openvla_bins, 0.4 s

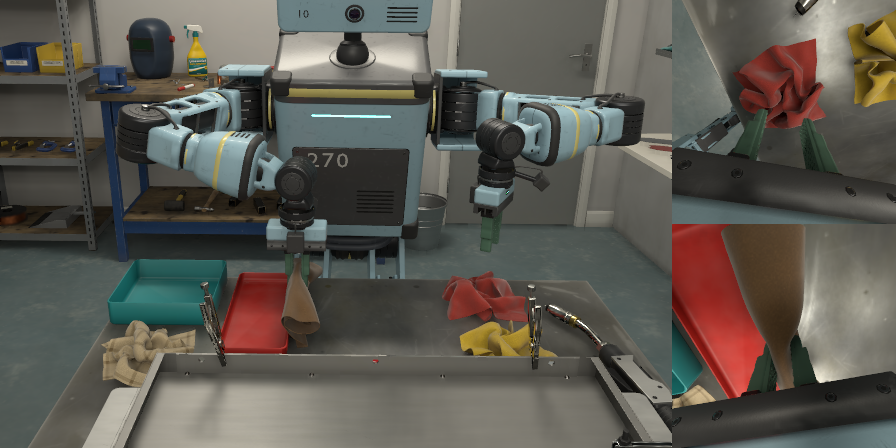R -74 111 1323, -1 93 36, 100 2 -3, 16. L 306 34 1354, -1 93 36, -49 31 -82, 40. Base. Camera 659, 1 -93 -36

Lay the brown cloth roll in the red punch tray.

105 128 129 128 128 128 21 128 128 128 128 128 128 92 128 128 128
